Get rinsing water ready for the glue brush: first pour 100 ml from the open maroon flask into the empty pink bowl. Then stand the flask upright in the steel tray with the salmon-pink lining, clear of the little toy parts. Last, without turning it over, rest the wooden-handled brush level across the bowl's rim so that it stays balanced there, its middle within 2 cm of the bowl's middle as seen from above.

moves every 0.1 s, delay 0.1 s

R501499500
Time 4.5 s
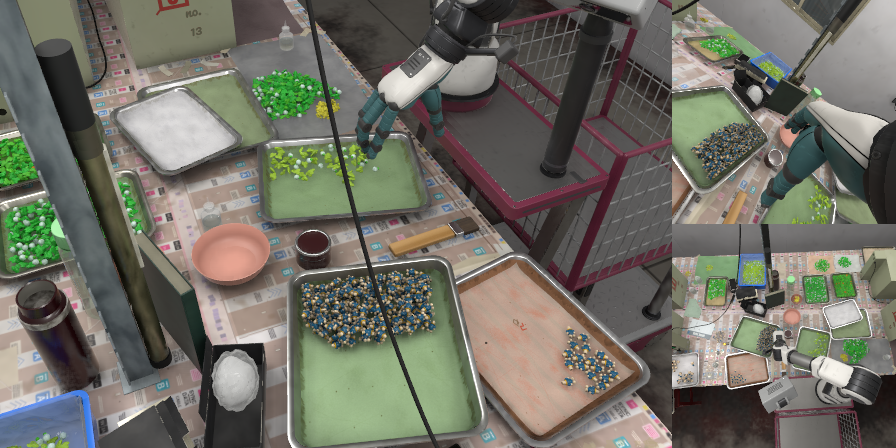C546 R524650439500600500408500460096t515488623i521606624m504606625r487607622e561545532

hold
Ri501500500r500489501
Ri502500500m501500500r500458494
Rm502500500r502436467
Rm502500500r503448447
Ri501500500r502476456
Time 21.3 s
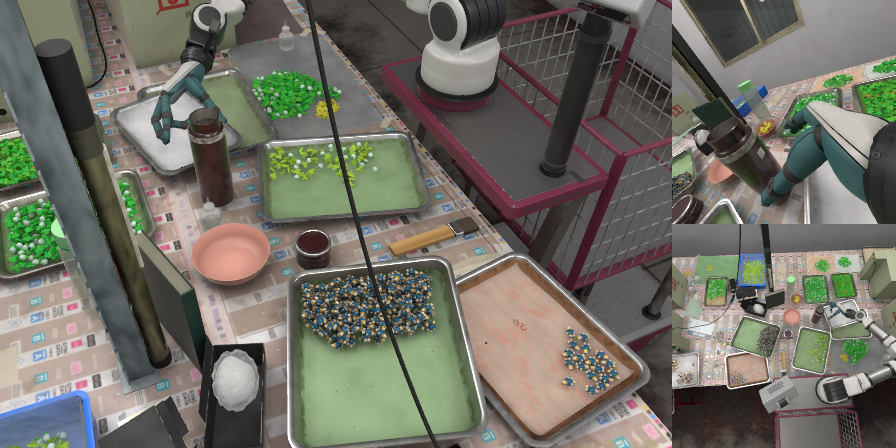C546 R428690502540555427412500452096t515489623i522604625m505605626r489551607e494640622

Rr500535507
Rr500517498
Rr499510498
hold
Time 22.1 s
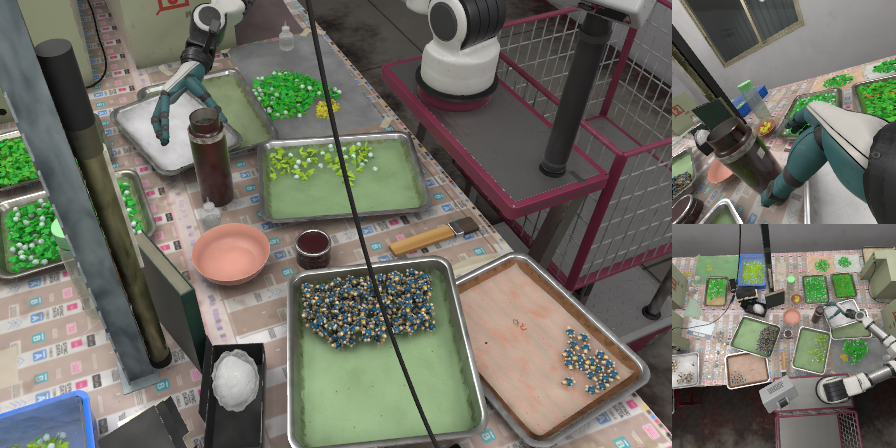C546 R428690502540555427412500452096t515488623i521606624m504606626r487607622e494640622

hold
hold
hold
hold
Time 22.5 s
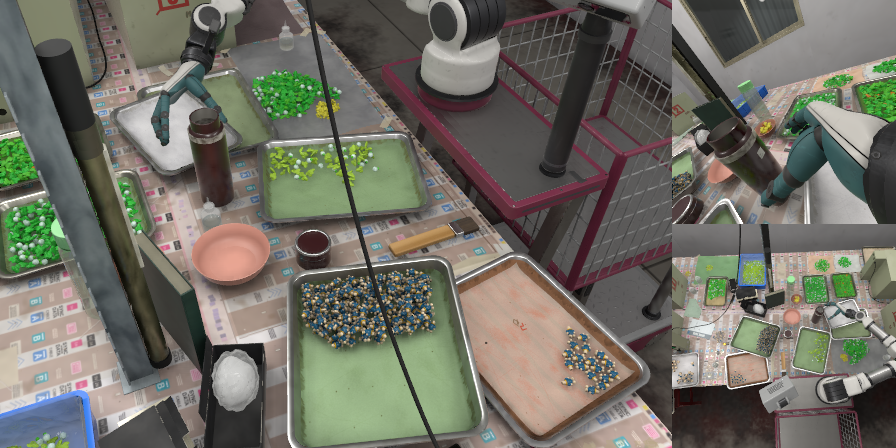C546 R428690502540555427412500452096t515488623i521606624m504606626r487607622e494640622

hold
hold
hold
hold
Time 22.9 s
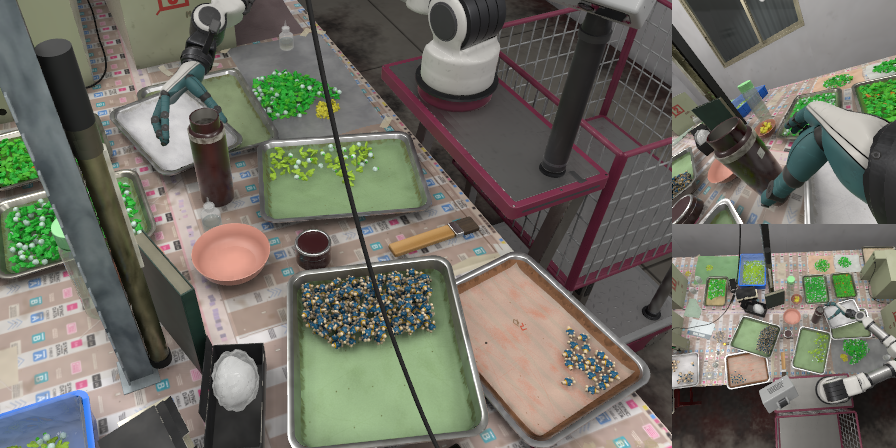C546 R428690502540555427412500452096t515488623i521606624m504606626r487607622e494640622

hold
hold
hold
hold
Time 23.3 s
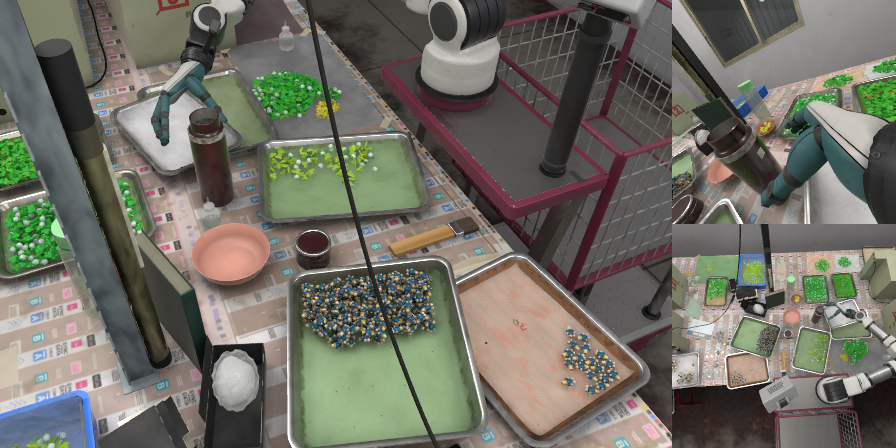C546 R428690502540555427412500452096t515488623i521606624m504606626r487607622e494640622

hold
hold
hold
hold
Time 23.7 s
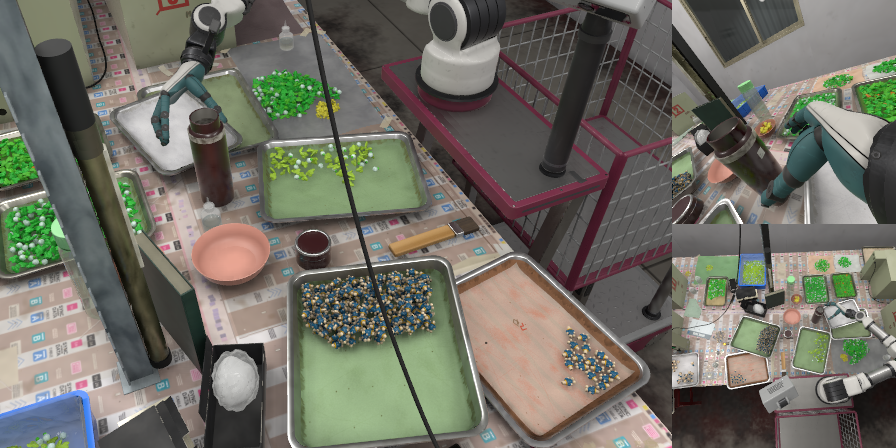C546 R428690502540555427412500452096t515488623i521606624m504606626r487607622e494640622

hold
hold
hold
hold
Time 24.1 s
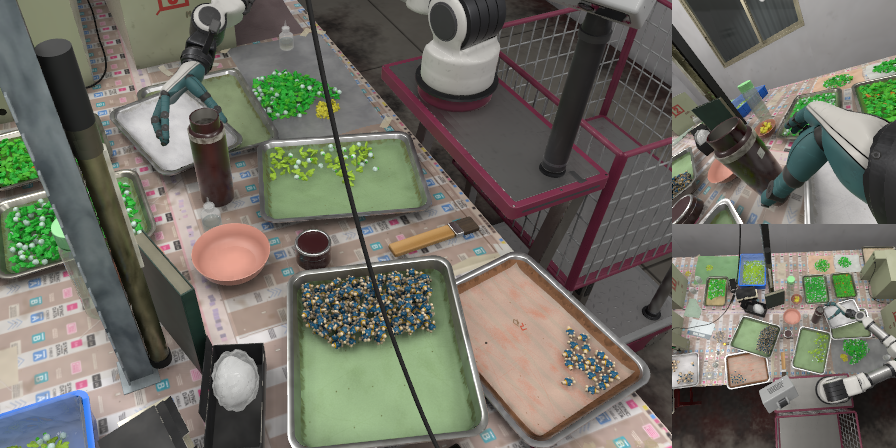C546 R428690502540555427412500452096t515488623i521606624m504606626r487607622e494640622

hold
hold
hold
hold
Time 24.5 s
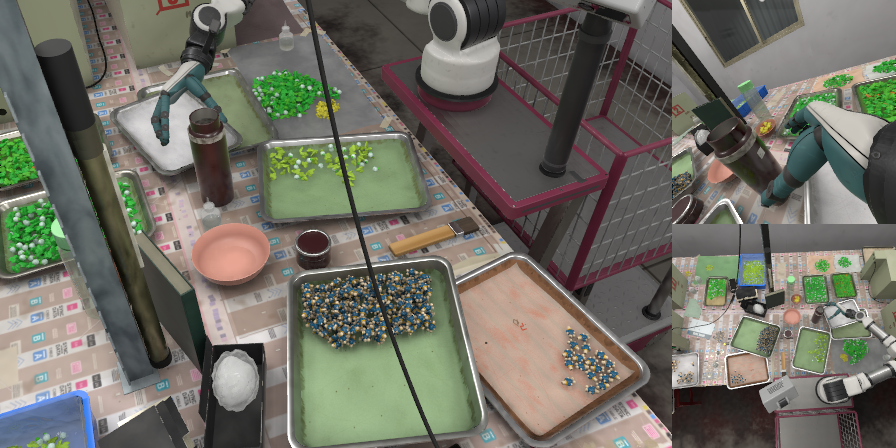C546 R428690502540555427412500452096t515488623i521606624m504606626r487607622e494640622

hold
hold
hold
hold
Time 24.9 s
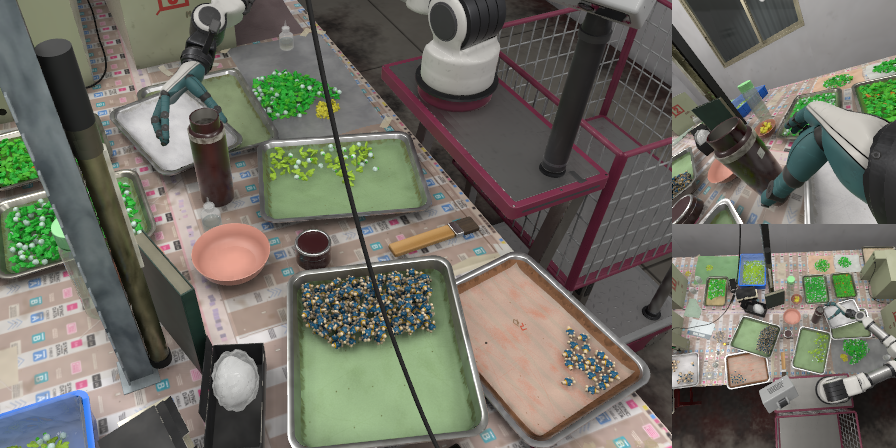C546 R428690502540555427412500452096t515488623i521606624m504606626r487607622e494640622

hold
hold
hold
hold
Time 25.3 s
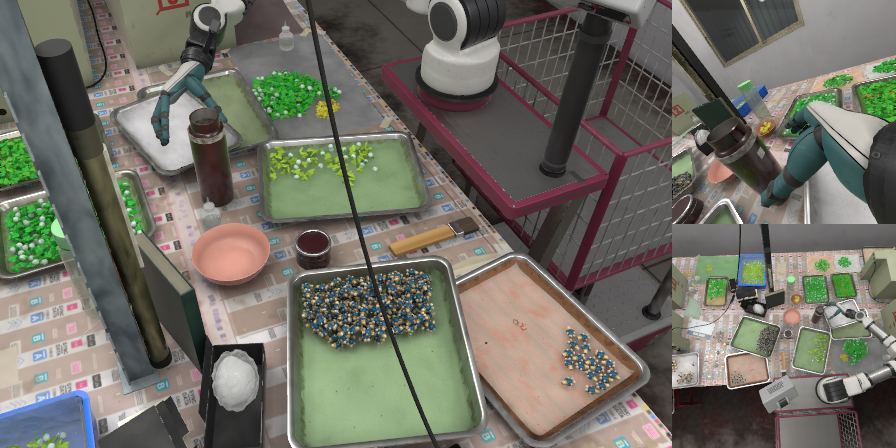C546 R428690502540555427412500452096t515488623i521606624m504606626r487607622e494640622

hold
hold
hold
hold
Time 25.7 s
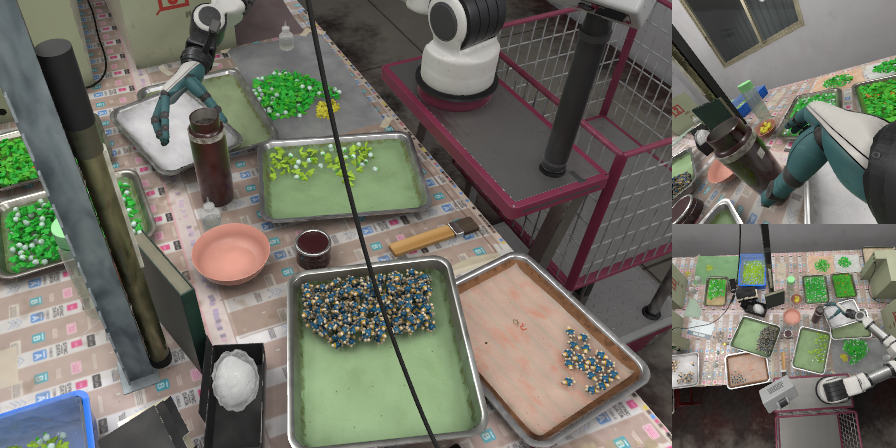C546 R428690502540555427412500452096t515488623i521606624m504606626r487607622e494640622

hold
hold
hold
hold
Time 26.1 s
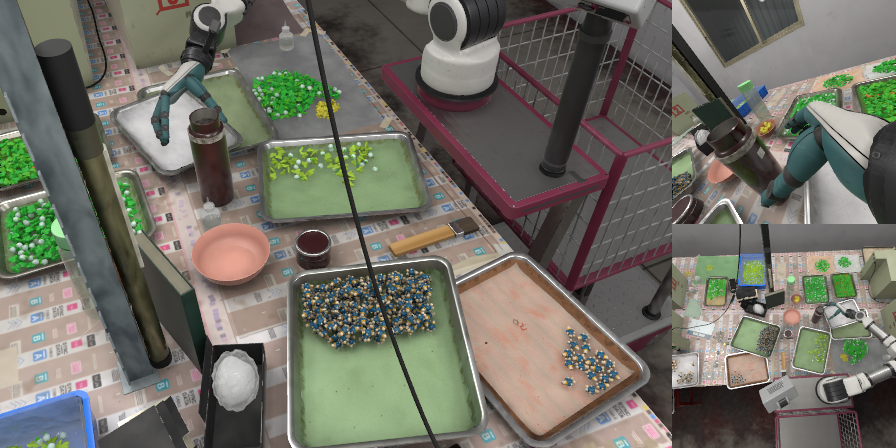C546 R428690502540555427412500452096t515488623i521606624m504606626r487607622e494640622

hold
hold
hold
R504501496499500499500
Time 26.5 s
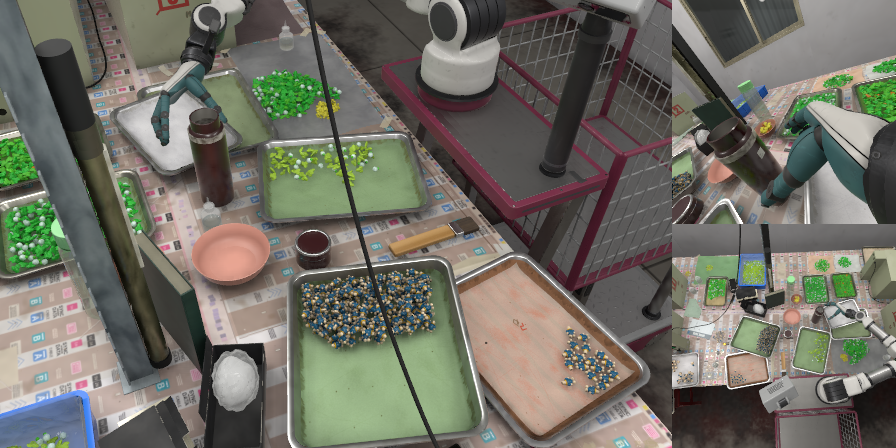C546 R428690502540555427412500452096t515488623i521606624m504606626r487607622e494640622

R507504491
R511507484498500499500
R514508479497500499500t500502501i500498501m500497500r500497500
R514508478498500499500
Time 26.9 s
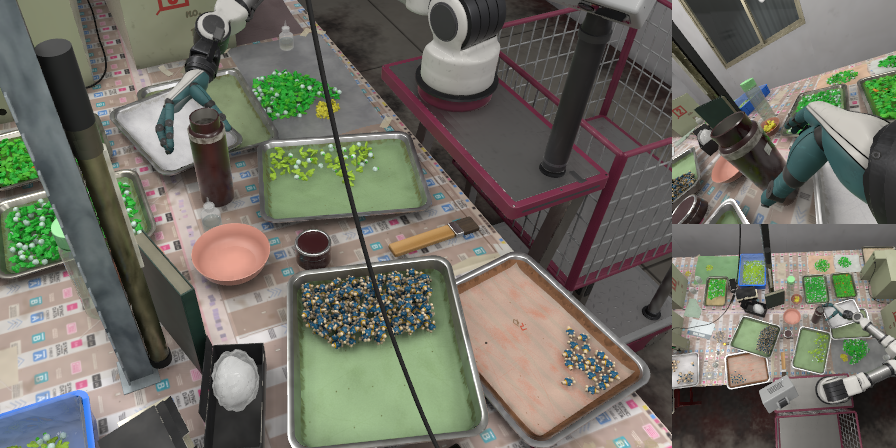C546 R431692497541552425412500452096t515488623i521606624m504606626r487607622e493642621

R514506479499500499500t500507502i500493501m500496500r500496500
R514503481m500496500r500496500
R514501481t500506501i500495500m500495500r500496500
R511500484t500504500i500496500m500495500r500496500
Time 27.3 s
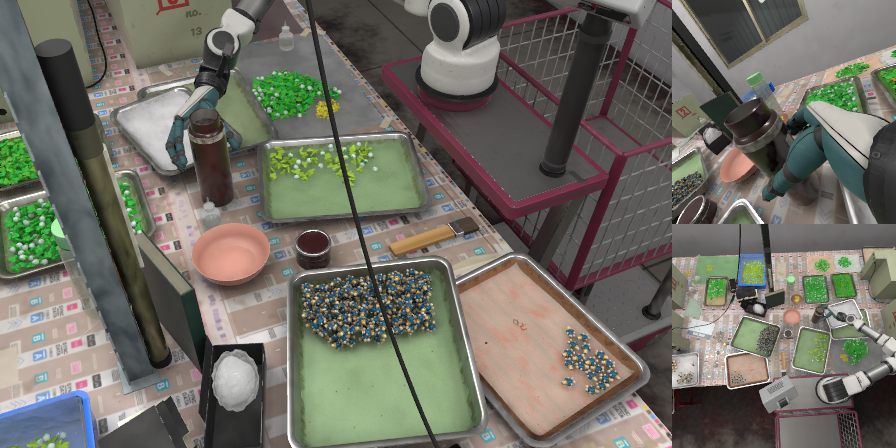C546 R437695488542550424412500452090t515495625i521598625m504601625r487601622e489643618

R509499488i500497500m500495500r500496500
R505498493t500503501i500497501m500499500r500496500
Rt500514501i500491501m500496500
R501499500t500504500i500497500m500499500
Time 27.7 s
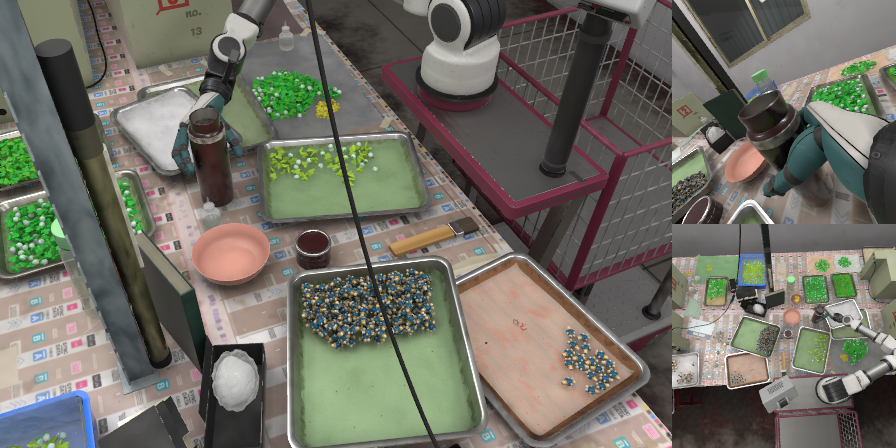C546 R440695484542550424412500452082t515498625i521595626m504596625r487596622e487640616

Rt500513500i500493500m500495500
Rt500492499i500506499m500501500
Rt500492499
Rt500497499i500498500m500495500r500496500
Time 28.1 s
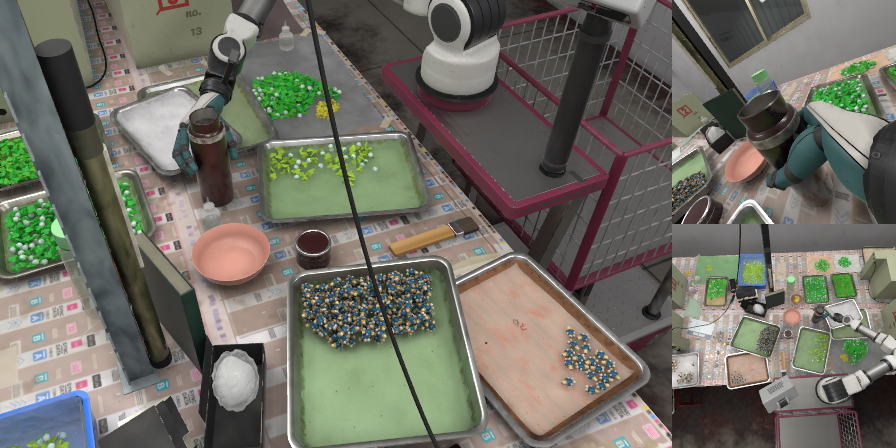C546 R440695484542550424412500452072t515505626i521591626m504594625r487596622e487640616

Rt500500499i500496500m500495500
Rt500502500r500496500
Rt500503500i500497500m500495500r500496500
Rt500504500i500497500m500495500r500495500
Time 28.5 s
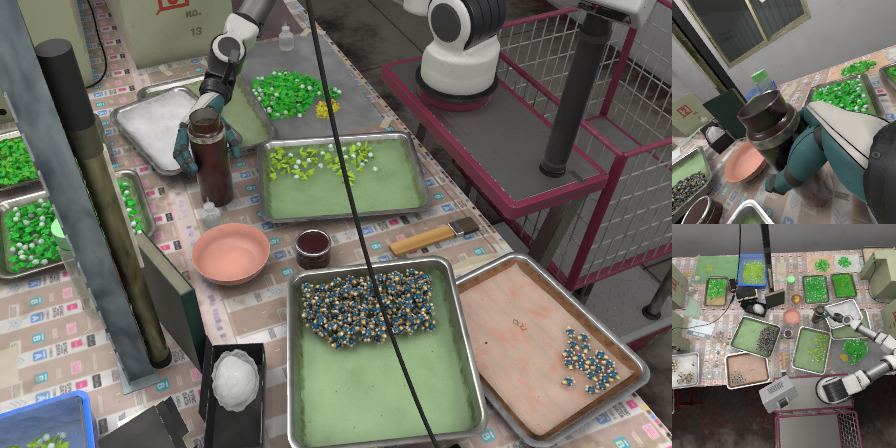C546 R440695484542550424412500452072t515503625i521589626m504590626r487592622e487640616

Rt500503500i500497500m500495500
Rt500503500i500497500m500495500r500495500
Rt500503500i500496500m500495500r500495500
Rt500503500m500498500r500500499
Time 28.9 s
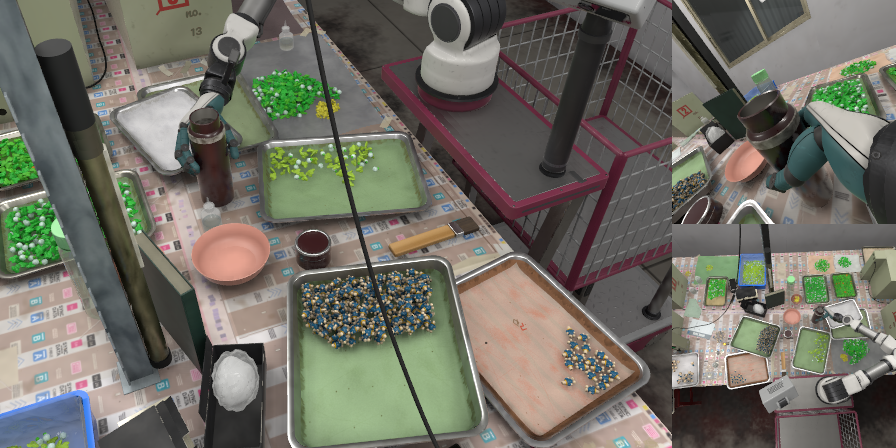C546 R440695484542550424412500452063t515507625i521585626m504584626r487587622e487640616

Rt500503500i500496500m500501500r500501500
Rt500504500i500496500
Rt500498500i500496500
Ri500495500
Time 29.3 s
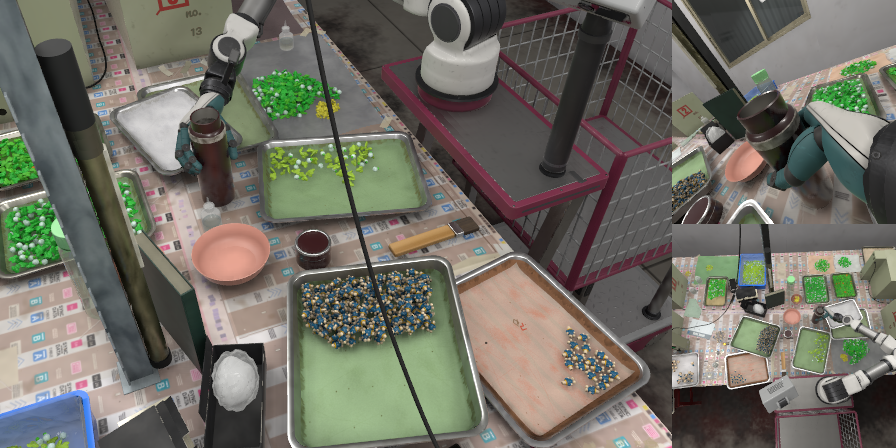C546 R440695484542550424412500452057t515509625i521580626m504584626r487587622e487640616

Ri500498500
Rt501515499i500492499m500495499r500498500
Rt502531495i500485497m500491498r500496500
Rt503542490i500478495m500488498r500494500
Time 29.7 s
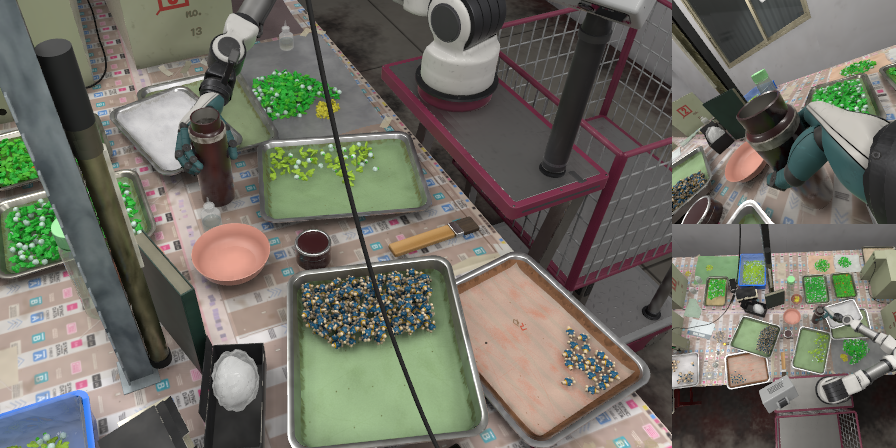C546 R440695484542550424412500452054t515511625i521578626m504582625r487586622e487640616

Rt503538491i500478495m500489498r500494500
Rt502535490i499476494m500486497r501493499
hold
Rr501493499
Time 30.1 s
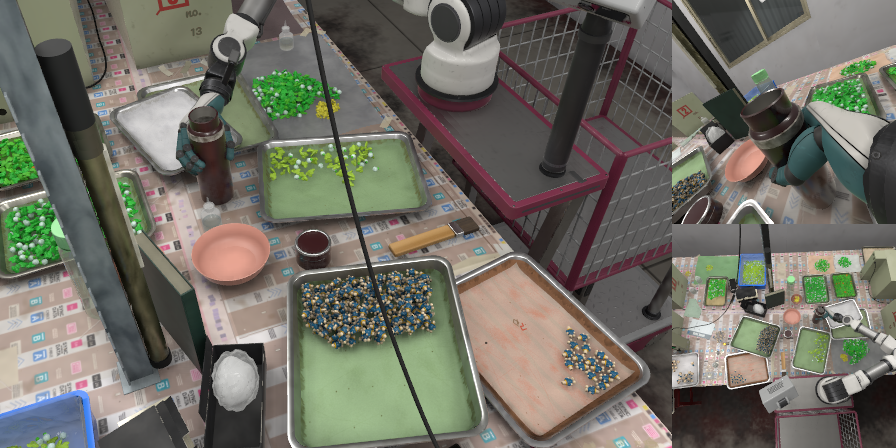C546 R440696484542550424412500452045t515516624i521574624m504579625r487585622e487641616

Rt503537489
R501498500500500500500
R501494500
R500487501
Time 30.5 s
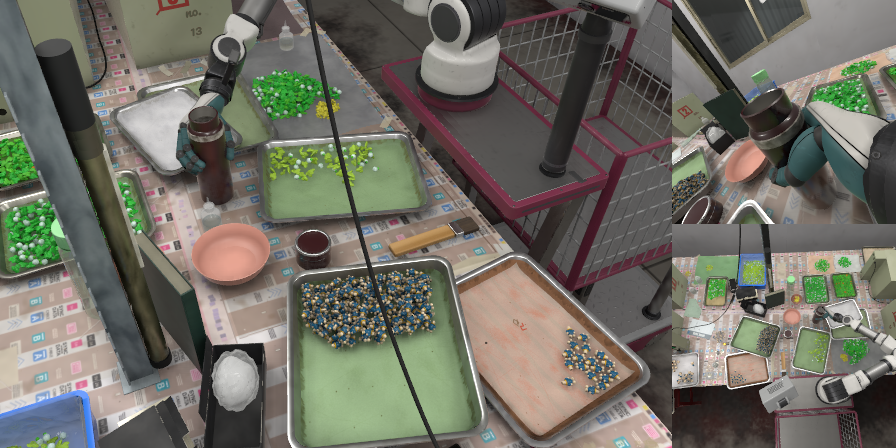C546 R440695484542550424412500452045t515516623i520574624m504579625r488584621e487641616

R500481502
R500480503
R500483502
R500490501
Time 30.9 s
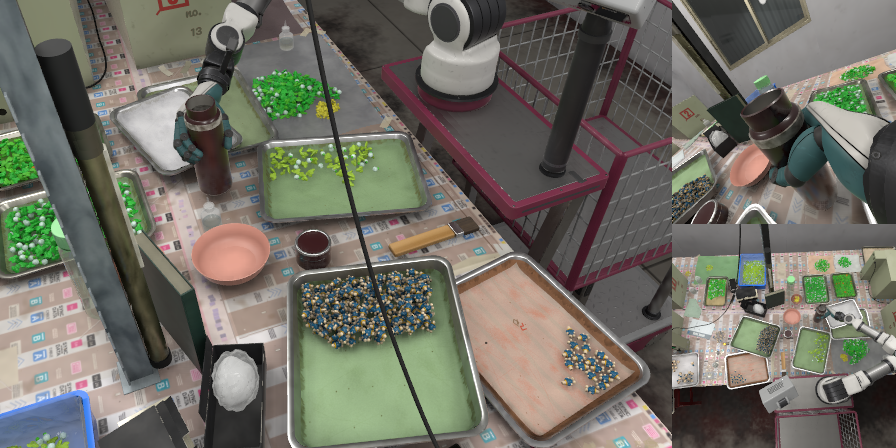C546 R439689485542550424412500452045t515516623i520574624m504578625r488584621e488637617

hold
hold
hold
hold
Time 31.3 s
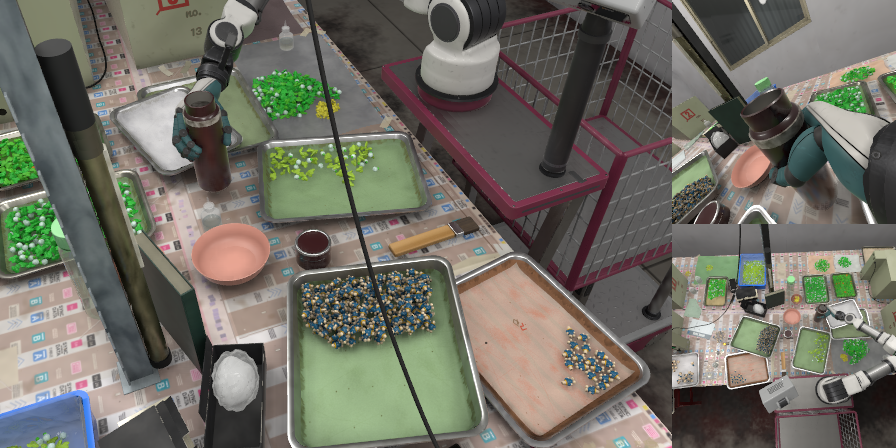C546 R439688485542550424412500452045t515516623i520574624m504578625r488584621e489636617

hold
hold
R506494497
R512491493500499501500
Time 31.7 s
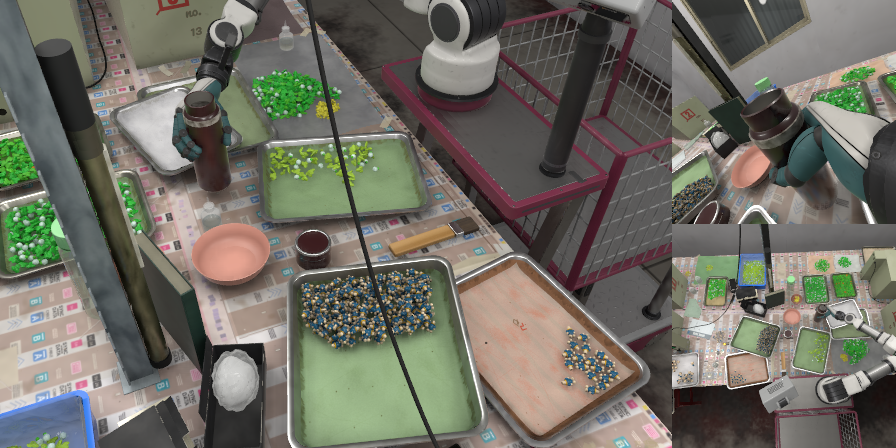C546 R439688485542550424412500452045t515516623i520574624m504578625r488584621e489636617

R520486487499498501500
R527483483499498500500
R533480478499497500500
R537479473499497501500
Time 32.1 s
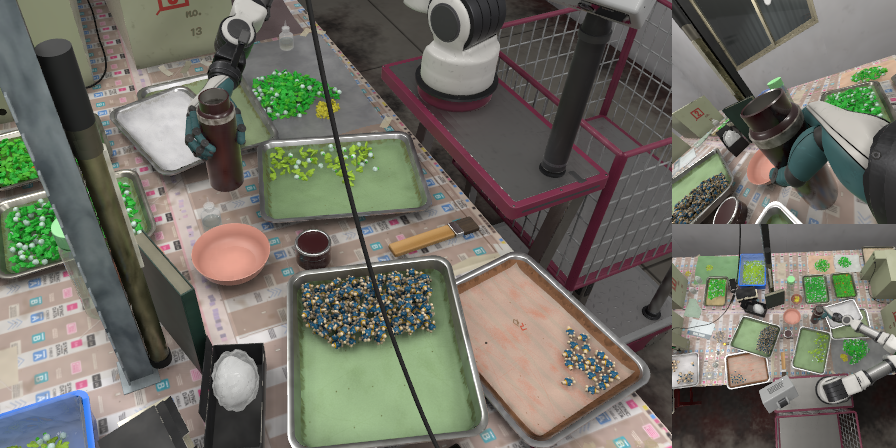C546 R449682479544549424414499450045t515516623i520574624m504578625r488584621e488631615

R537482470500497500500
R537485469502496497500
R530491473505497493500
R522498479508499489500
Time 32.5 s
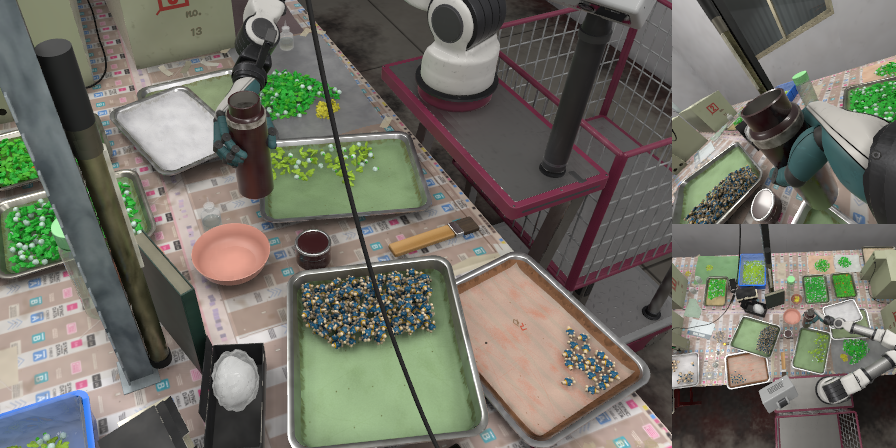C546 R464676467549549428416502445045t515516623i520574624m504578625r488584621e485619607

R514503484509499486500t502537490i501478495r500493500
R510506488510499485500
R508506490510500486500
R509506490511500486500
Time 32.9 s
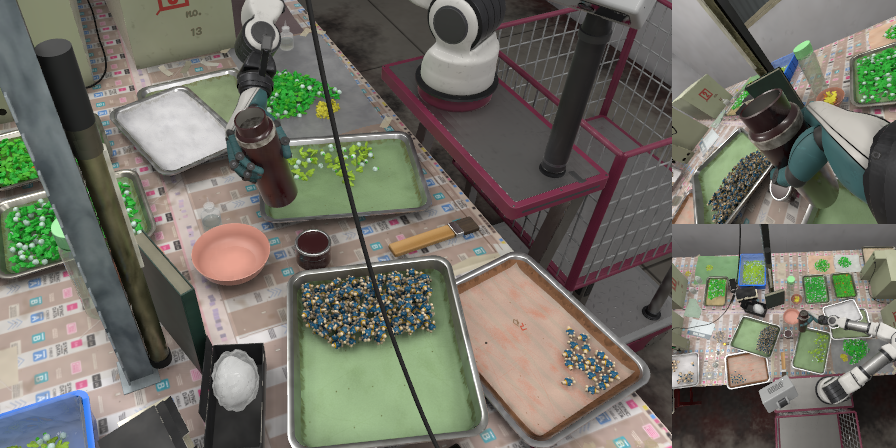C546 R470678461560546434420527446045t513516623i522573624m504578625r488585622e482606594

R508507490511500486500
R509507489510500486500t505537490i499479495e493487472
R509507489510500486500
R508507491510500486500
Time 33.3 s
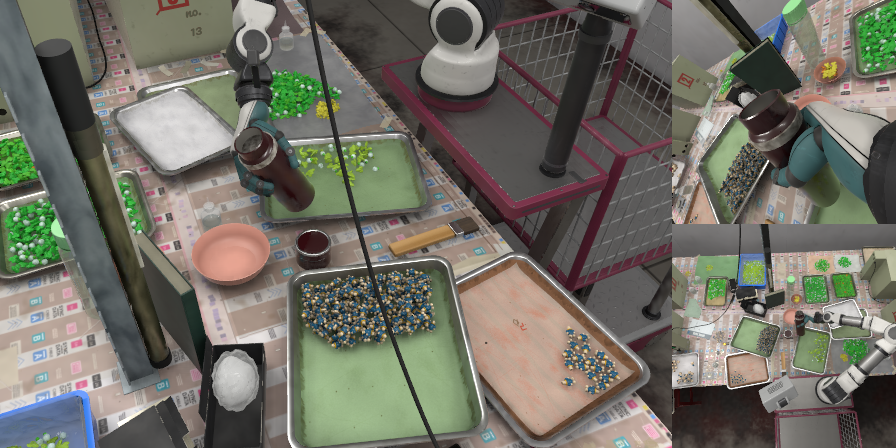C546 R474682456569541441429551452044t513516623i522573624m504578625r488585622e479598581

R507507492510500486500t507536490r499493499
R506508493511500486500
R505508496511500486500
R504508498510500486500
